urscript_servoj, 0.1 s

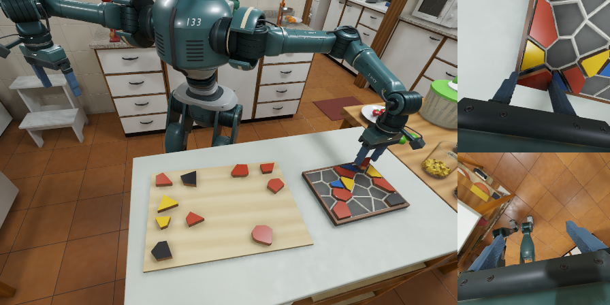R joints 108 63 -93 118 -77 98 -125, 385 -263 1082, 0 0 -100, 0 -100 0, 110. L joints 90 123 -100 90 -90 79 7, 136 680 933, 1 0 -100, 64 -77 0, 55. Torso joints 424. Base. Camera 792 432 1441, -68 -24 -69, -37 93 5
servoj([1.8762, 1.1020, -1.6191, 2.0574, -1.3427, 1.7040, -2.1741]) # right
rq_move(0) # right
servoj([1.5663, 2.1431, -1.7520, 1.5635, -1.5670, 1.3775, 0.1169]) # left
rq_move(127) # left
set_torso([0.424])
set_base([0.000, 0.000, 0.0000])

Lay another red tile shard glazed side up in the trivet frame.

servoj([1.5685, 2.1402, -1.7815, 1.5614, -1.5690, 1.3460, 0.1224]) # left
rq_move(133) # left
set_base([0.000, 0.000, 0.0002])
